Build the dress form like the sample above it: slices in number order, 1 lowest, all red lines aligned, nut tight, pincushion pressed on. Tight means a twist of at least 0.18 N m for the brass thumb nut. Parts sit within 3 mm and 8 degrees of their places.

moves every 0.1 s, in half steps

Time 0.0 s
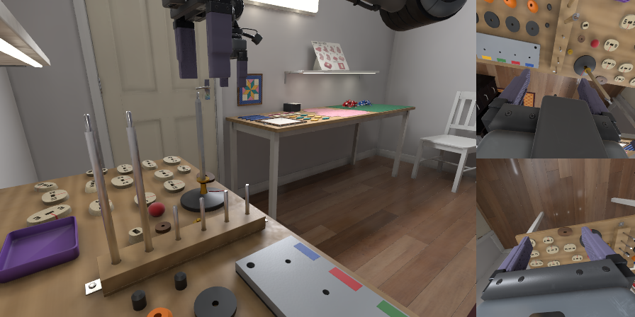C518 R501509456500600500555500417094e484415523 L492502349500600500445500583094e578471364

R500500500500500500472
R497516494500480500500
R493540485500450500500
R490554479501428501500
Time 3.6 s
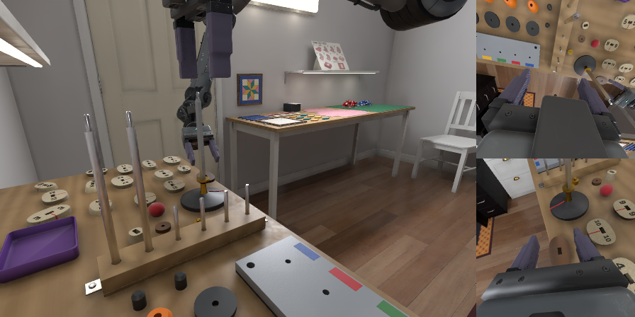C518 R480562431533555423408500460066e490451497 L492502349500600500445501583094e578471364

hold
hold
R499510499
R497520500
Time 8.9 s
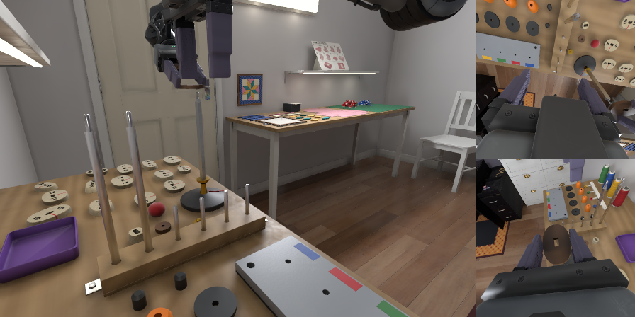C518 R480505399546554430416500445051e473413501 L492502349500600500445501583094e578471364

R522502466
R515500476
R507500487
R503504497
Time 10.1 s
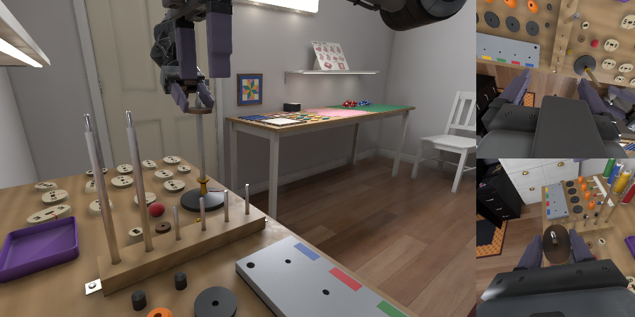C518 R483519394546555430416500445051e473423492 L492502349500600500445500583094e578471364

R500586500
R500596500
R500598500
R500594500
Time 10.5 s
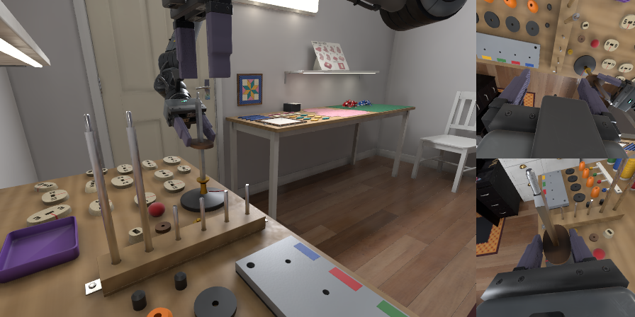C518 R483540394546554430417500445051e478437483 L492502349500600500445501583094e578471364

R500582500
R500570500
R500552500
R500538500
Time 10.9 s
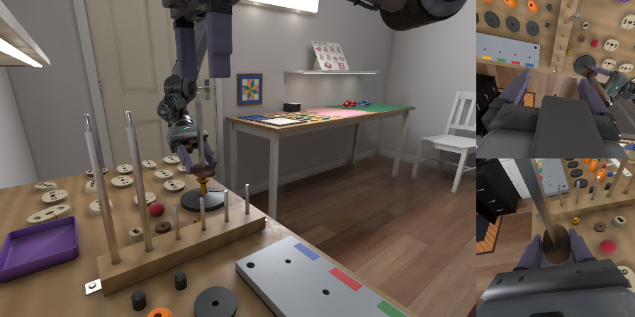C518 R484554394546554430416500445051e486450474 L492502349500600500445501583094e578471364

R500522500
R500512500500500500515
hold
R500502500
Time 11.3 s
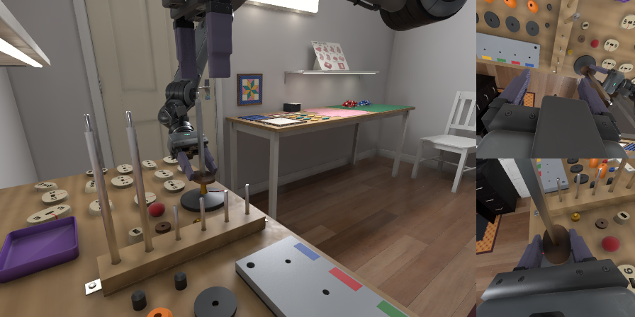C518 R483558394546554430416500445051e488453472 L492502349500600500445500583094e578471364

hold
hold
hold
R478492534 L524494498497474506500
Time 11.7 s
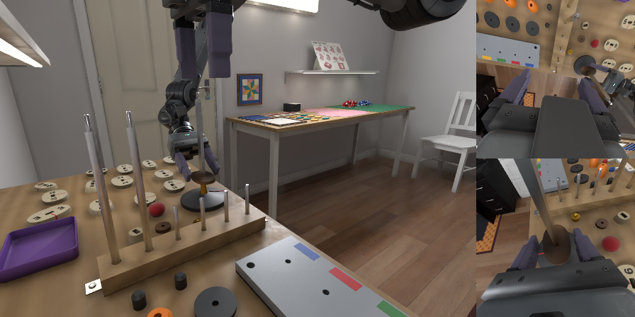C518 R483558394546554430417500445066e488453472 L493502349500600499442500582094e578471364

R454484567 L548490497494446514500
R443472581501504501500 L565490497493434516500
R441456574501508501500 L576486491493428516500
R438440566503512503500 L583484486493428516500
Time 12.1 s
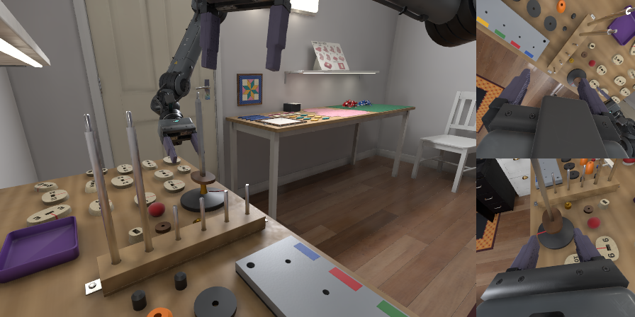C518 R470551411542556429414499449066e483446483 L508499347489599491410494543094e595478358

R440432561506516503500 L590486485492428514500
R440428559506518503500 L595486484492432514500
R441428557504518501500 L596486482493438513500
R441428557506518500500 L599488482494444511500
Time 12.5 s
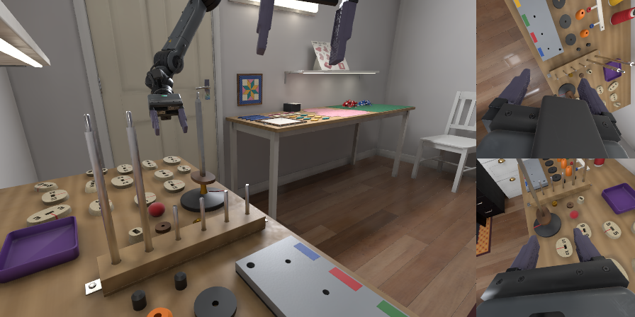C518 R459537422532559426408499460066e478430500 L527496344486597480401486500094e615478343

R440428559507516501500 L599488479496450513500
R440428559506516503500 L597488478496454513500
R441428557507518501500 L595490478496458513500
R441428557507518501500 L583490481496466513500
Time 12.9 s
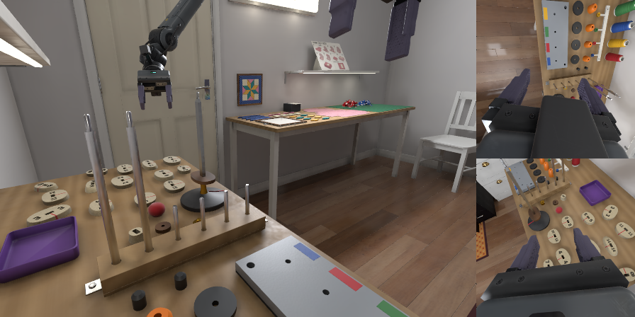C518 R444518437519564426403500474066e479416514 L551493339484594471411474463094e637470330

R441430557506516500500 L568492485496474510500
R448438553506516500500 L538496493
R457448541504514501500 L511500497500496500500
R473470524 L499500499
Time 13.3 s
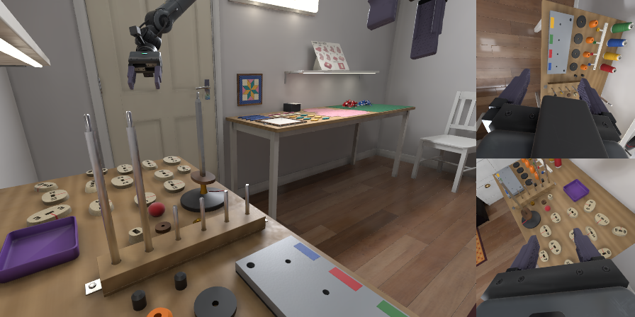C518 R433506448511567426401500485066e483408523 L558493338484593468415470456094e647464326

hold
hold
hold
B500499501
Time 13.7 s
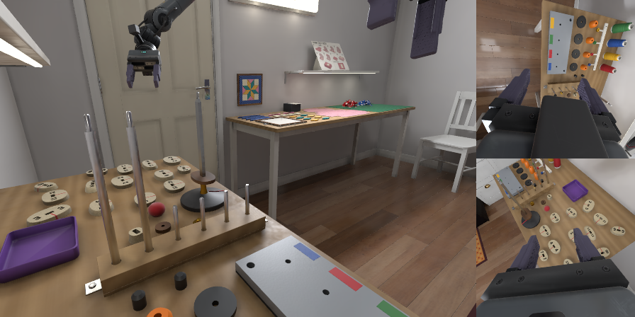C518 R433505448511567426401500485066e483408523 L558492338484593468415471456094e647464326

R500500500 B498494507
B493484519
B489472533
B486461546
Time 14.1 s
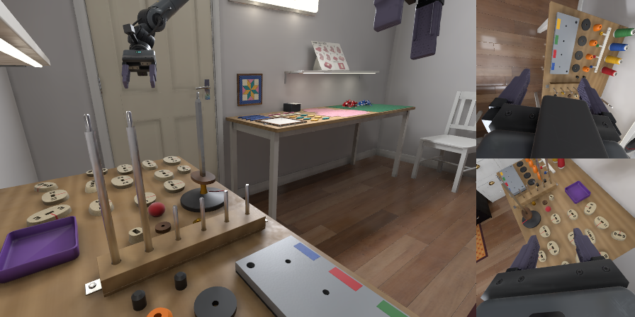C518 R430506445517567427403500478066e477408524 L563492344487594467419471450094e651464336

B483453556
B481446563
B479442568
B479441570
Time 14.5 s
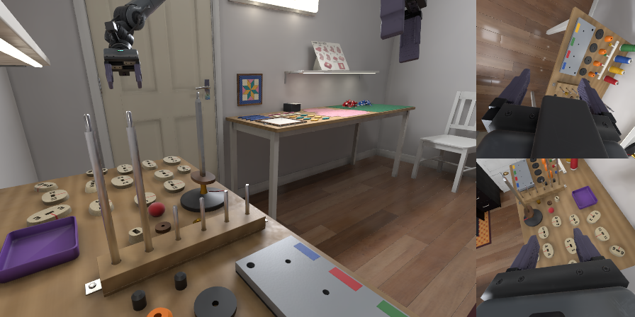C518 R423505437531567432409500459066e454408523 L573492364493594465430471435094e661464372

B480442569
B481445565
B483451558
B485459549
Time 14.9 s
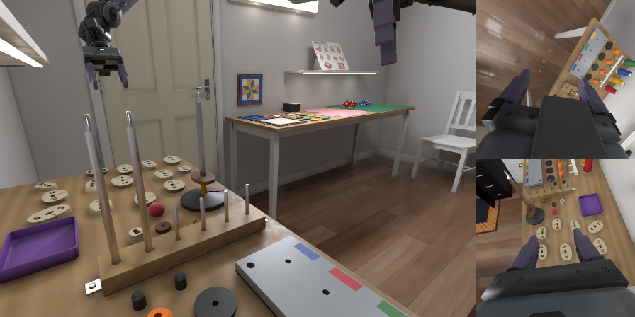C518 R418505428543567439419500442066e431408518 L579492385500594465444471422094e664464411

B488469538
R501500499 B492480525
B497491511
hold
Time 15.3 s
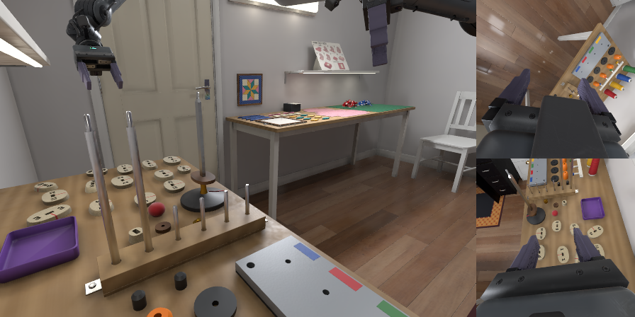C518 R417505424547567442422500437066e422407514 L580492392502593464449471419094e663464427

hold
hold
hold
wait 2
R500502500 L500502500
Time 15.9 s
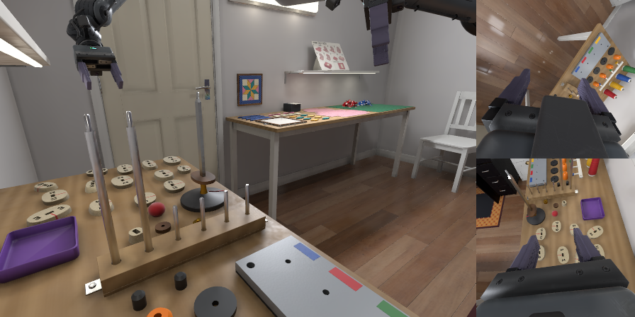C518 R417505424547567442422500437066e422407514 L580492392502593465449471419094e663464426

R500508500e500508500 L500508500e500508500
R500516500e500518500 L500516500e500518500
R500526500e500528500 L500526500e500528500
R500536500e500534500 L500536500e500534500
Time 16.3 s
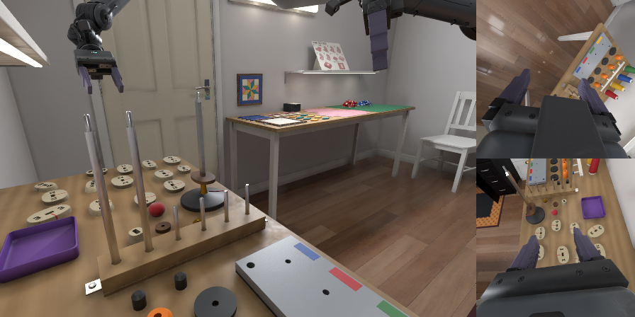C518 R417509424547567442422500437066e422411514 L580496392502593465449471419094e663467426

R500544500e500542497 L500544500e501540501
R500550500e501546496 L500550500e503540503
R500546500e500542497 L500546500e501538501
R501540499e500538500 L501540501e501538501
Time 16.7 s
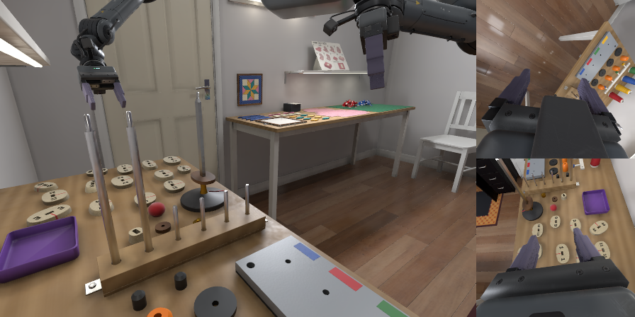C518 R417519424547567442422500437066e422421514 L580505392502593465449471419094e663476427

R500538500e500538500 L500538500e500540500
R500540500e500540500 L500540500e500540500
R500538500e500540500 L500538500e500540500
R500538500e500540500 L500538500e500540500
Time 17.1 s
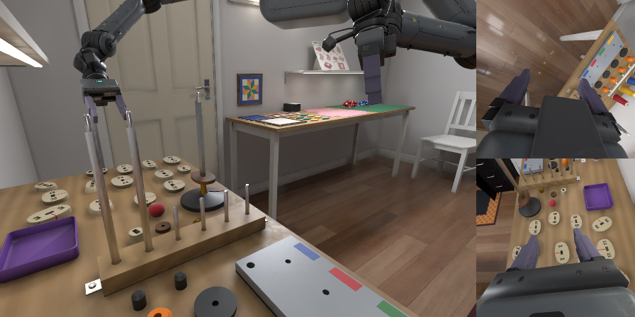C518 R417528424547567442422500437066e422429513 L580515392502593464449471419094e664485427

R500538500e499538501 L500538500e500540500
R500540500e500540500 L500540500e500540500
R500538500e500540500 L500538500e500540500
R500540500e500540500 L500540500e500540500
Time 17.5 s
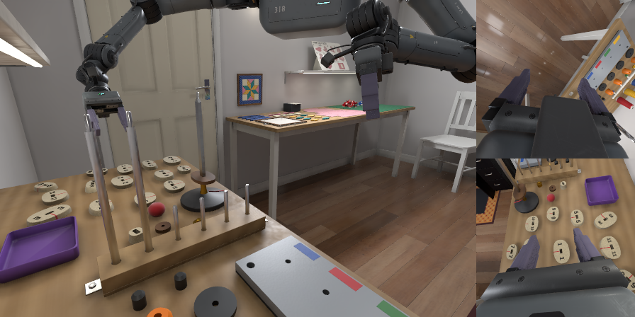C518 R417537424547567442422500437066e422438514 L580524392502593464449471419094e664494427

R500538500e500540500 L500538500e499540499
R500540500e500540500 L500538500e500540500
R500540500e500540500 L500540500e500540500
R500538500e500540500 L500540500e500540500
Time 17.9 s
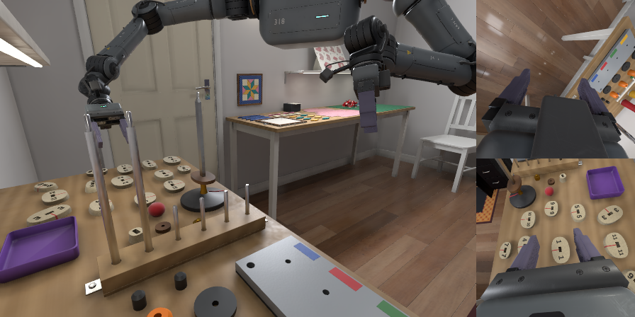C518 R417546424547567442422500437066e422447514 L580533392502593465449471419094e664503427

R500540500e500540500 L500540500e500540500
R500540500e500540500 L500538500e500540500
R500540500e500540500 L500540500e500540500
R500538500e499538501 L500538500e499540499
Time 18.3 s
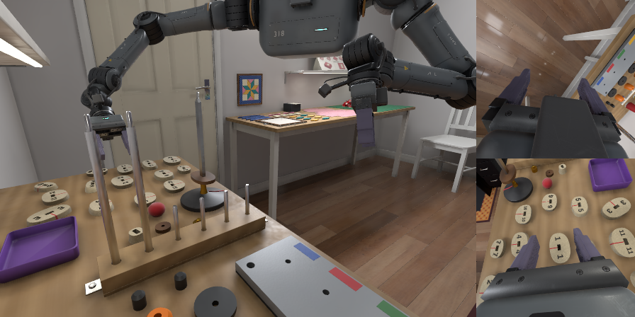C518 R417555424547567442422500437066e422456514 L580542392502593465449471419094e664512427

R500536500e500538503 L500536500e499540499
R500532500e500536506 L500532500e499540496
R500524500e500528506 L500524500e499534496
R500512500e500516503 L500514500e499520499
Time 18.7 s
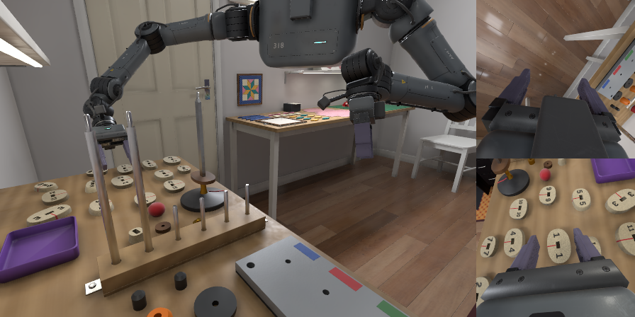C518 R417562424547567442422500437066e422464514 L580548392502593465449471419094e663520426

hold
hold
hold
R500502500
hold
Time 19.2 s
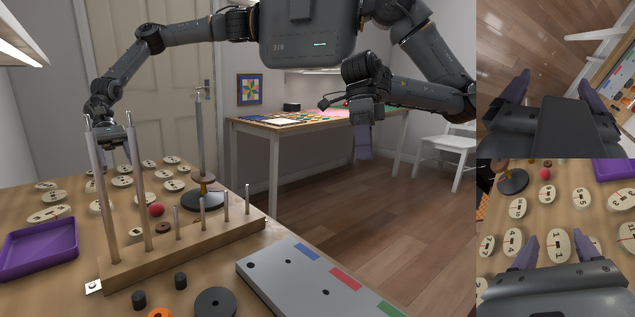C518 R417562424547567442422500437066e422464515 L580549392502593465449471419094e663521426

R501512499500500500505
R506538491
R508556489
R507552493
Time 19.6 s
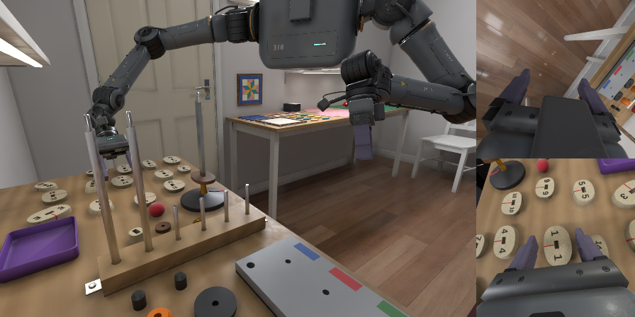C518 R418571422547567442422500437071e423468510 L580549392502593464449471419094e663521426

R503538497500500500495
R499522501
R499510501
hold
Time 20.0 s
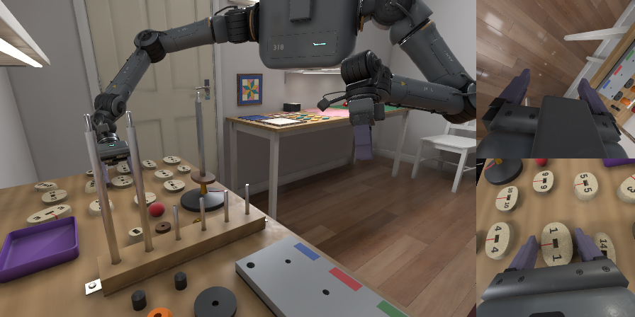C518 R419574422547566442423500437071e423472508 L580549392502593465449471419094e663521426

R499506501501500501500
R501506501501500501495
hold
R500506500501500501495
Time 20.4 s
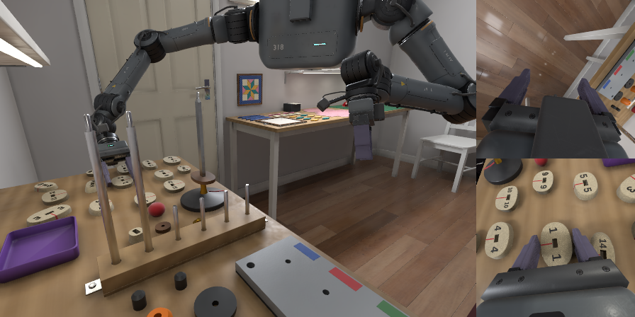C518 R418574422547567442423500437059e423472508 L580549392502593465449471419094e663521426

hold
R501506501500500500495
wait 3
R501506501501500501495
hold
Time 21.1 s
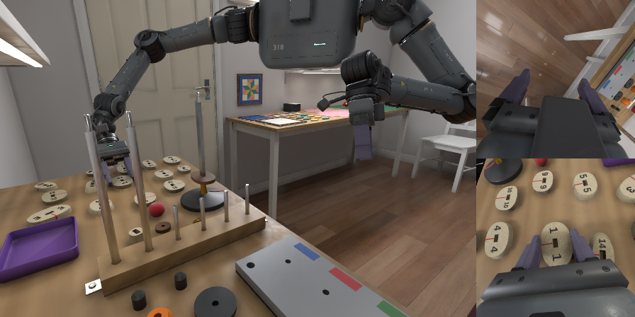C518 R418574422548566442423500436055e423472507 L580549392502593465449471419094e663521426

hold
R508466500
R520428497501502501500
R537412488
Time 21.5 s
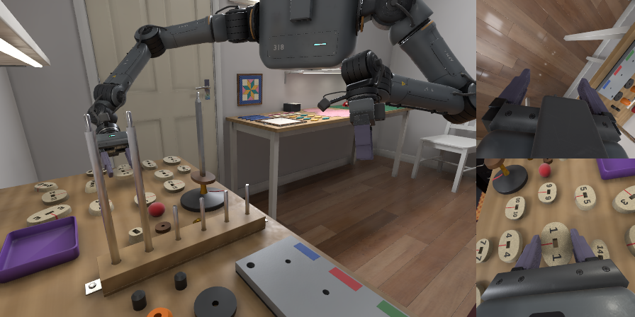C518 R421564422546567442422500438055e422467512 L580549392502593465449471419094e663521426

R558416484500502500500
R571418480499504499500
R573422480
R573422480501502499500
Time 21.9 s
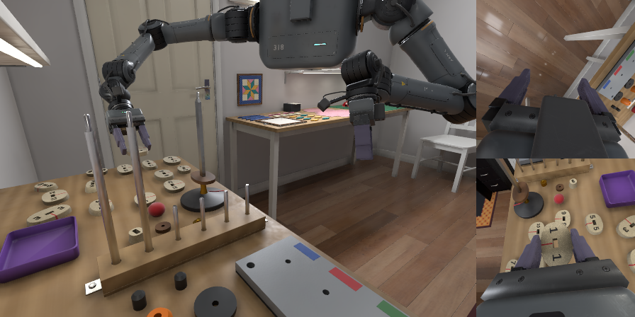C518 R436547417545567441421500439055e423460522 L580549392502593465449471419094e663521426

R571420480501504499500
R571422480
R573422480499502499500
R572422478499504499500
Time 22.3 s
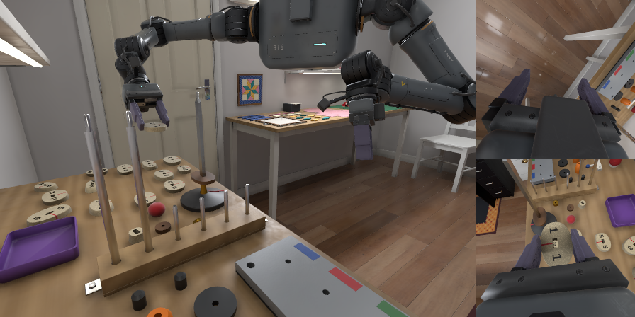C518 R452529413543567440419500442055e423457527 L580549392502593465449471419094e663521426

R571422480
R573422480500502500500
R571424480500504500500e497476483
R563432481
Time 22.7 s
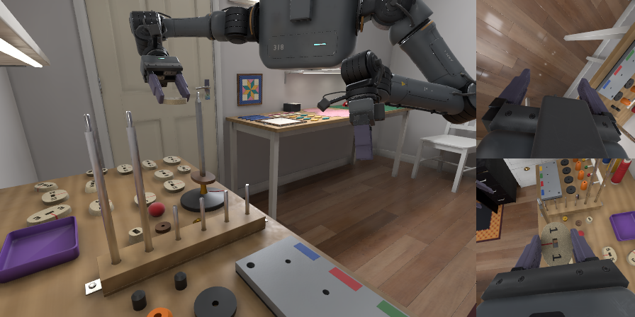C518 R468512408542567438417500444055e423453525 L580549392502593465449471419094e663521426

R551444485500502500500
R534464491
R517482494
R507492499499500499500
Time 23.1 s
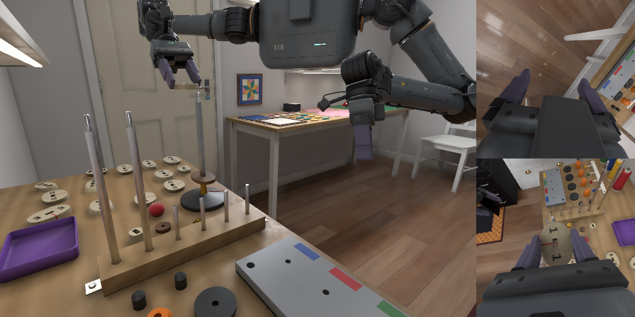C518 R474505406541567438417500445055e422451521 L580549392502593464449471419094e663521426

hold
R500500500
hold
hold
hold
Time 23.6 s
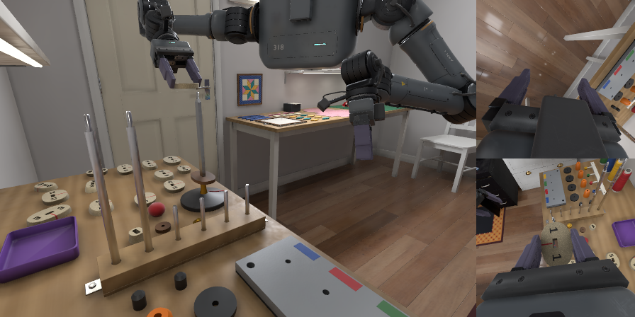C518 R475505406541566438417500445055e422451521 L580549392502593464449471419094e663521426

R514500477
R529500456
R535502447
R531502452
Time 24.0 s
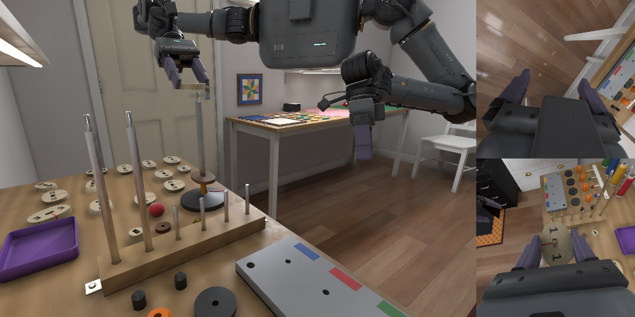C518 R480505397541566438417500445055e422449511 L580549391502593464449471419094e663521426

R525500463
R515500476
R508502489
R503504497
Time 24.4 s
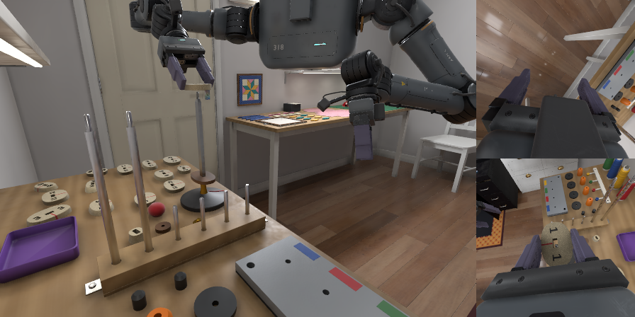C518 R483505393541566438417500445055e422448503 L580549392502593464449471419094e663521426

R500512500
R499520501
R500526500e500504497
R500532500e501504493
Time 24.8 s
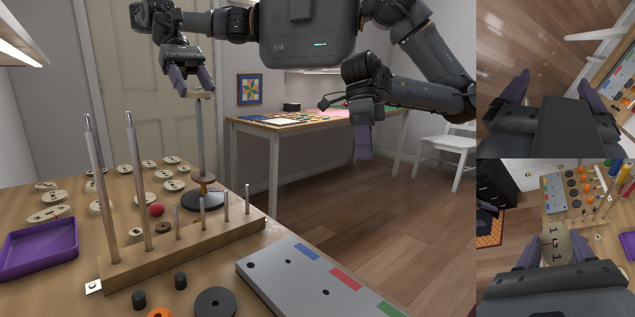C518 R483510393541566438417500445055e422449503 L580549392502593465449471419094e663521426

R500536500
R499542501
R500554500
R500568500
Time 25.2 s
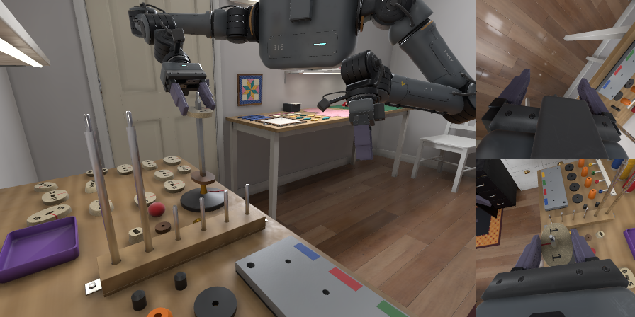C518 R483521393541566438417500445055e422453501 L580549392502593465449471419094e663521426

R500582500
R500592500
R500594500e505536474
R499592501e507532473
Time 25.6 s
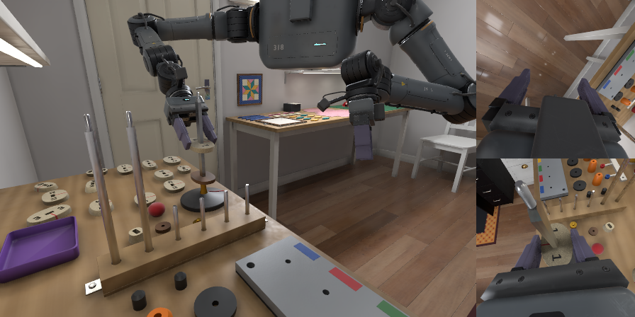C518 R484539393542566438417500445055e423461497 L580549392502593465449471419094e663521426

R499580501e507534479
R499566501
R500550500
R500536500
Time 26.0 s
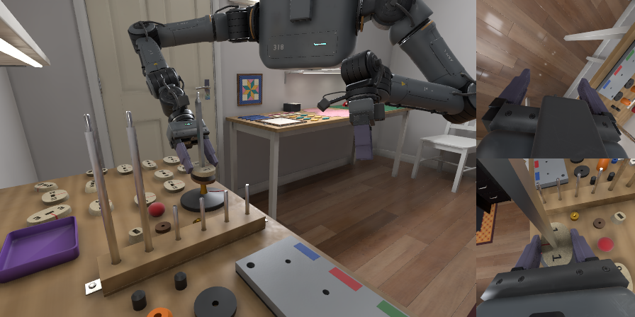C518 R484555393541566438417500445055e424467493 L580549392502593465449471419094e663521426

R500522500
R500510500501500499516
hold
hold
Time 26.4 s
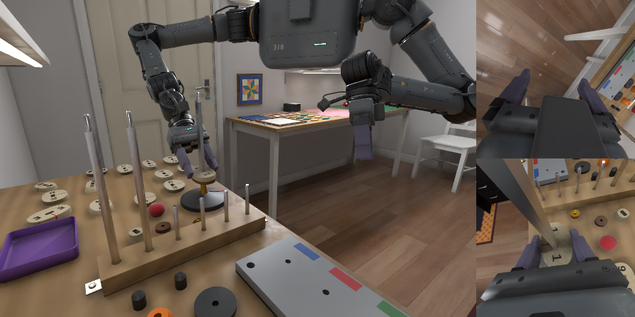C518 R483557393542566438417501445055e424469492 L580549392502593465449471419094e663521426

R500500500
hold
hold
hold
hold
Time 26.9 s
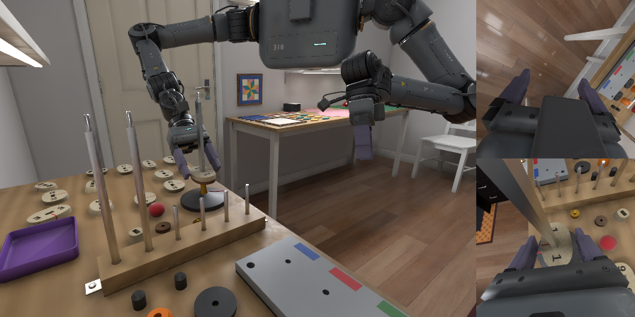C518 R483557393542566438417501445071e424469492 L580549392502593465449471419094e663521426

R478494534
R457488567499500501496
R444490588
R446494592499498499500
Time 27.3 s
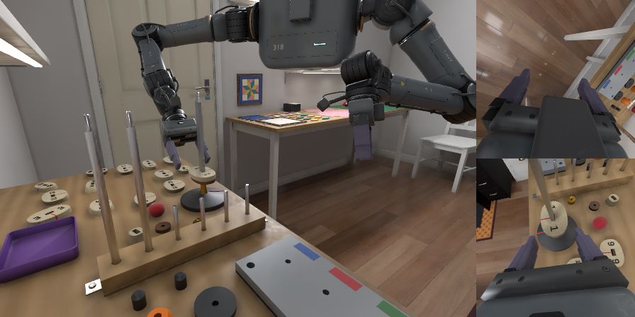C518 R474555408541566438417500445071e422466506 L580549392502594465449471419094e663521426

R450500591497498497500
R454508592496498496500
R454514595496498496500
R453514597494498497500
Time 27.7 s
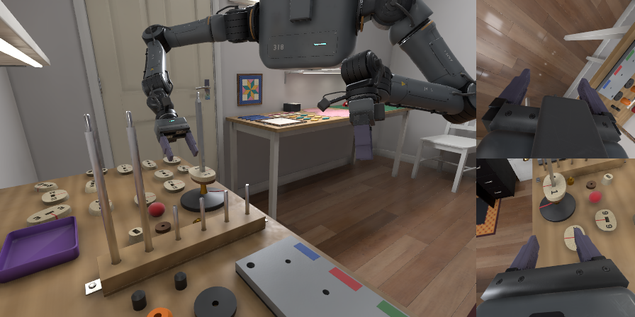C518 R464557428544563436418500443067e424464528 L580549392502594465449471419094e663521426

R454512595493498496500
R454512595
R454514595496500496500
R454512595493498496500
